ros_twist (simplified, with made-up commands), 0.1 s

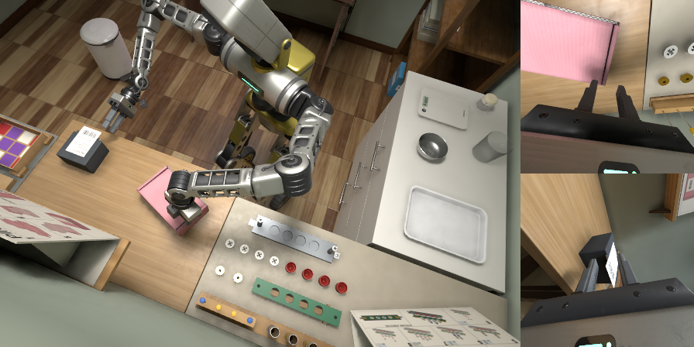R 505 -346 90, 93 28 -22, 22 5 97, 35. L 537 132 138, 18 0 -98, 2 100 0, 35. Base. Camera 598 449 1057, -34 -25 -91, -69 72 6

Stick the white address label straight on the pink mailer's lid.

right_twist: {linear: {x: -0.017, y: -0.066, z: -0.004}, angular: {x: -0.01, y: 0.01, z: -0.15}}
right_gripper: {position: 0.035}
left_twist: {linear: {x: 0.000, y: 0.000, z: 0.000}, angular: {x: 0.00, y: 0.00, z: 0.00}}
left_gripper: {position: 0.035}
cmd_vel: {linear: {x: 0.000, y: 0.000}, angular: {z: 0.00}}
